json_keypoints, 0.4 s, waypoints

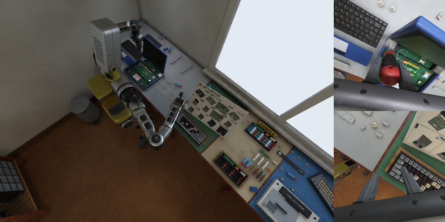R 304 -356 173, 16 20 -97, 76 -65 -1, 48. L 426 358 196, 0 -1 -100, 34 -94 1, 33. Base. Camera -53 -726 1268, 23 34 -91, 79 -61 -2
{"right": {"points": [284.2, -380.3, 288.6, 277.8, -334.4, 172.9, 329.5, -378.2, 172.5]}, "left": {"points": [425.8, 360.0, 315.7, 435.0, 333.4, 196.1, 417.2, 383.2, 195.3]}, "base": [0.0, 0.0, 0.000]}

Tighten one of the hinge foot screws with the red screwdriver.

{"right": {"points": [284.2, -380.3, 288.7, 277.8, -334.4, 172.9, 329.5, -378.2, 172.6]}, "left": {"points": [424.1, 360.0, 315.1, 448.2, 349.5, 195.5, 402.7, 368.8, 194.8]}}
